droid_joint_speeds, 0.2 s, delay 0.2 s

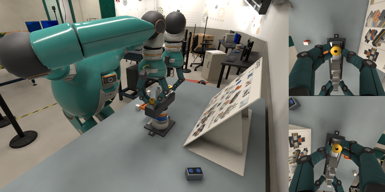R joints 128 74 -80 104 -68 96 53, 484 -201 171, 0 0 -100, -100 -9 0, 21, tips 0 -21 145, 12 17 146, -12 18 146. L joints 135 28 -79 69 -70 96 58, 509 -72 170, 0 0 -100, 97 -22 0, 22, tips 0 19 145, 12 -22 147, -12 -18 146. Torso joints 391. Base. Camera 652 -601 433, -38 78 -50, 90 43 -2

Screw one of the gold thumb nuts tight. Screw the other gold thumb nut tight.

[-0.10, -0.01, 0.14, 0.02, -0.04, 0.05, -0.99, 0.84, 0.000, 0.000, 0.000, 0.000, 0.000, 0.000, 0.000, 0.000, 0.000, 0.05, 0.01, -0.09, 0.01, 0.06, -0.06, 1.01, 0.81, 0.000, 0.005, 0.005, 0.000, 0.000, 0.005, 0.000, 0.000, 0.000, 0.000, 0.000, 0.000, 0.00]
